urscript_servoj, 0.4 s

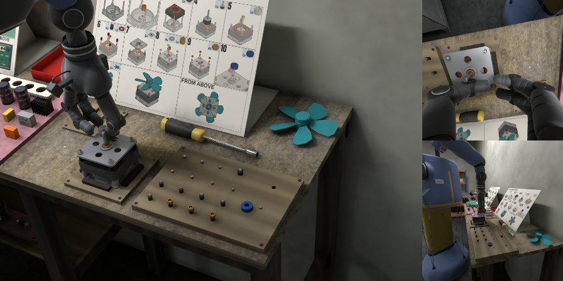R joints 112 16 -108 119 -70 13 58, 594 52 62, -1 0 -100, -69 72 0, 8, tips 0 -17 159, 15 10 157, -15 17 161. Torso joints 575. Camera 787 -917 766, 2 79 -62, 99 -9 -7
servoj([1.9486, 0.2762, -1.8902, 2.0755, -1.2141, 0.2190, 1.0186])
rq_move(241)
set_thumb([0.000, -0.017, 0.159])
set_index([0.015, 0.010, 0.157])
set_middle([-0.015, 0.017, 0.161])
set_torso([0.575])

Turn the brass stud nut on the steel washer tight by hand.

servoj([1.9724, 0.2706, -1.9200, 2.0742, -1.1850, 0.2282, 0.6423])
rq_move(239)
set_thumb([0.000, -0.017, 0.158])
set_index([0.015, 0.015, 0.159])
set_middle([-0.015, 0.015, 0.160])
